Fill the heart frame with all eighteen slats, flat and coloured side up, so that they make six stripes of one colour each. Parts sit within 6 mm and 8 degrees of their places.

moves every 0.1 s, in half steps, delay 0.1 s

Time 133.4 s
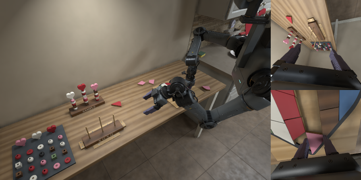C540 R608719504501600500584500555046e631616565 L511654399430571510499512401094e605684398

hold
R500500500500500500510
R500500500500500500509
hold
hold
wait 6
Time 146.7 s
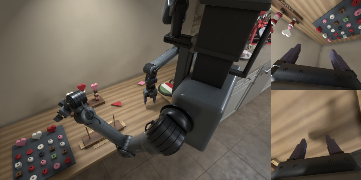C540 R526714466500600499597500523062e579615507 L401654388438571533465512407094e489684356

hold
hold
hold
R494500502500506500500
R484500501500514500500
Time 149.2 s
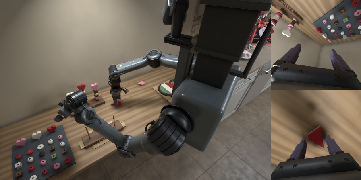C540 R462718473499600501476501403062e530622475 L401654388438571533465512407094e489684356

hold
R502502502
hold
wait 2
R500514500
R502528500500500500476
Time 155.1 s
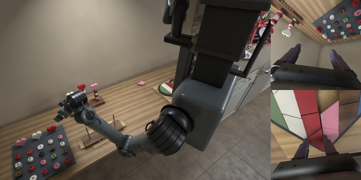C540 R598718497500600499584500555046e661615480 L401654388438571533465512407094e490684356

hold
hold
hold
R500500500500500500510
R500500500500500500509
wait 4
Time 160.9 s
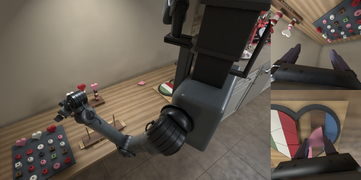C540 R598712534500600499575500566046e649615491 L401654388438571533465512407094e489684356

R453508510500518500500
R478508505
R492506502500502502500
hold
hold
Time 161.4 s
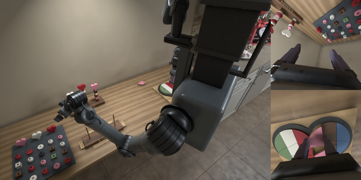C540 R586714537500600499583501555046e640616497 L401654388438571533465512407094e489684356

R502502502
R502504502
R502510500500502500500
R500516500
R500518500
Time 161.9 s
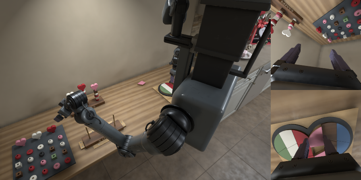C540 R587715537500600499584501555046e640616497 L401654388438571533465512407094e489684356

R500516500
R500510502
R500506502
R500502502
hold
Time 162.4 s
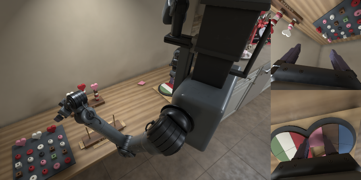C540 R586718537500600499584501554046e639617498 L401654388438571533465512407094e489684356

hold
R500500500500500498510
R500500500500500498509
hold
hold
hold
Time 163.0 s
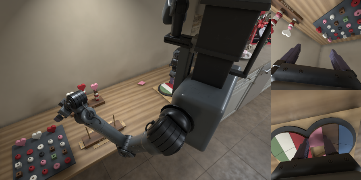C540 R586718537500600499584500554052e638617498 L401654388438571533465512407094e489684356

hold
hold
hold
R500490500500500500507
R500480500
R492478502500504500500
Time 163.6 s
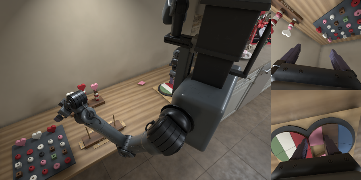C540 R586717537500600499584500554055e639617498 L401654388438571533465512407094e489684356

R478482501500512500500
R450488503500526502500
R424496504500538500500
R402500507500550500500e422502536
R387500508500558500500e406498537
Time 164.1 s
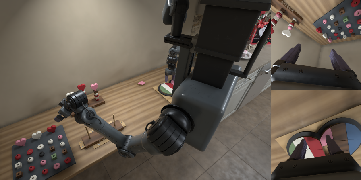C540 R573714538500600499594500533062e632617501 L401654388438571533465512407094e489684356

R381500508500560500500
R381500508500560500500
R384500506500562500500
R382500506500562500500
R384502506500560500500
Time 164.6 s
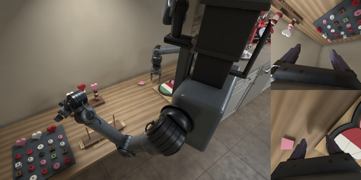C540 R541714540500600499597500476062e604618508 L401654388438571533465512407094e489684356

R388504506500558500500e384510490
R404510505500552500500e391502484
R424516506502542500500e409510481
R452518505502526500500
R478514501500512500500
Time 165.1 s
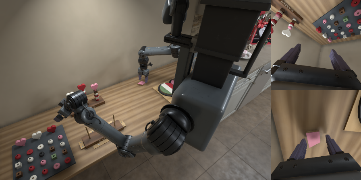C540 R514716541500600499575500434062e574621505 L401654388438571533465512407094e490684356

R494506502
hold
hold
R500500500
R500502500
R500516500
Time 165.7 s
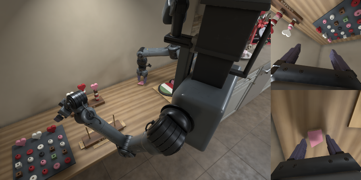C540 R513718541500600499573500432062e570623503 L401654388438571533465512407094e490684356

R500528500500500500476
R500522498
R500508500
hold
hold
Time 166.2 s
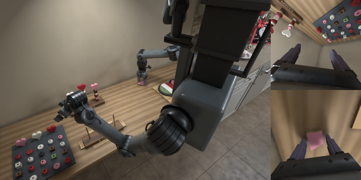C540 R513722541500600499573500432060e569626503 L401654388438571533465512407094e490684356

hold
hold
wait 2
R500484500
R502468500
R510458501500494500500
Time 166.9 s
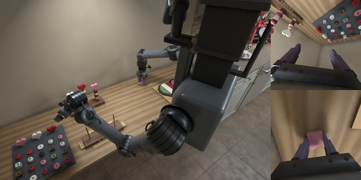C540 R513721541500600499573500432046e569625503 L401654388438571533465512407094e490684356

R524460495500488500500
R553468489500476500500
R583480484500462500500
R607492480500450500500
R621498476498442500500
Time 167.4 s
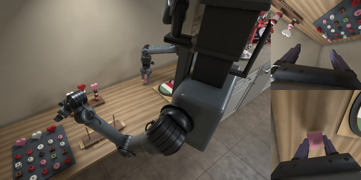C540 R524712539499600500585501447046e586619507 L401654388438571533465512407094e490684356

R627500475498440500500
R627500475500440500500
R627500475500438500500
R627502475498438500500
R627502475498440498500
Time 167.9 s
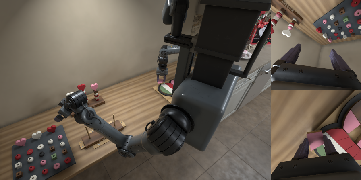C540 R559711533499600500600501501046e622616505 L401654388438571533465512407094e490684356

R623502476500442498500
R605504479500448500500
R583506484500458500500
R551508491500474500500
R524508495500488500500
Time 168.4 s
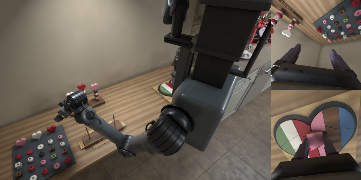C540 R590712527500600500587500550046e647615492 L401654388438571533465512407094e490684356

R508506498
hold
R500500500
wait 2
R500502500
R500504500
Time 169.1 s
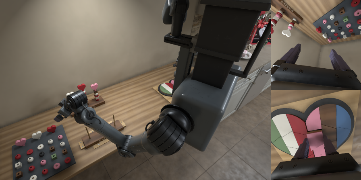C540 R593713526500600499584500554046e649615491 L401654388438571533465512407094e490684356

R500512500
R500518500
R500518500
R500514502
R500510502
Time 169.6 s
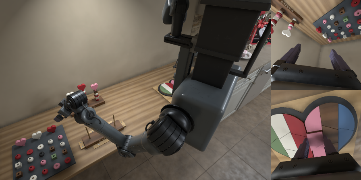C540 R593717526500600499584500554046e648615491 L401654388438571533465512407094e490684356

R500506500
hold
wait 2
R500500500500498500510
R500500500500498500509
R500500500500500500500
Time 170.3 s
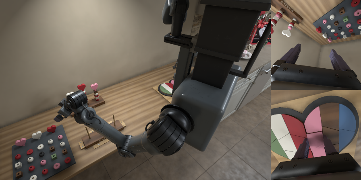C540 R593718527500600499584500555046e648615492 L401654388438571533465512407094e490684356

hold
hold
hold
hold
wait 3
R500464500
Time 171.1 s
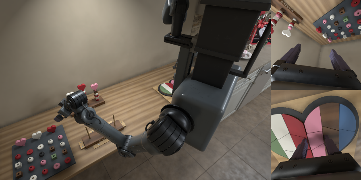C540 R593718527500600499584500555055e648615492 L401654388438571533465512407094e490684356

R500428500e519500483
R496412504e515502487
R492410506500500500515e508496494
R488428507e498488504
R488460507e489482509 Le502500496
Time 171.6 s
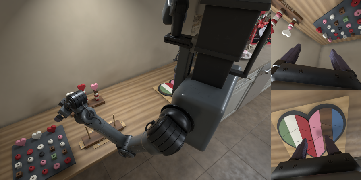C540 R592698527499600500584500555055e651615489 L401654388438571533465512407094e489684356

R488478507e485480511 Le500504498
R488484505e485484511 Le498502502
R486482507e485484511 Le498500502
R485482509500500500524e485484509 Le500500500
R485488509e485492509
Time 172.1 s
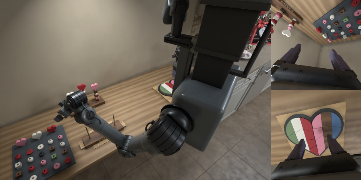C540 R588692529500600500584500555077e648610491 L401654388438571533465512407094e489684356

R484496507e485496511 Le502500498
R482500509e483498511 Le500502498
R484502509e483500511 Le498502500
R486500507e486502507
R490500505e490500507 Le500500500
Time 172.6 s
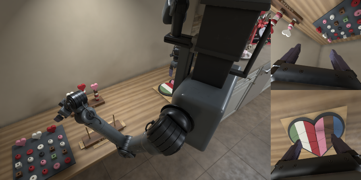C540 R584691532500600499584500555094e644609494 L401654388438571533465512407094e489684356

R492500506e494498504
Re498498502
hold
hold
hold
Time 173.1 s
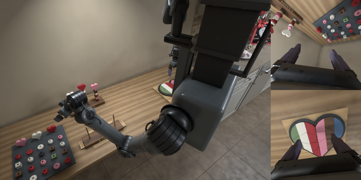C540 R582691532500600500584500555094e643609495 L401654388438571533465512407094e489684356

hold
hold
hold
hold
hold
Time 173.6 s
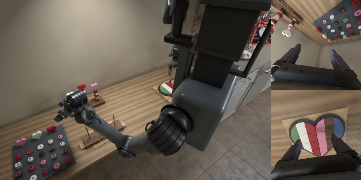C540 R582691532500600500584500555094e643609495 L401654388438571533465512407094e489684356

done
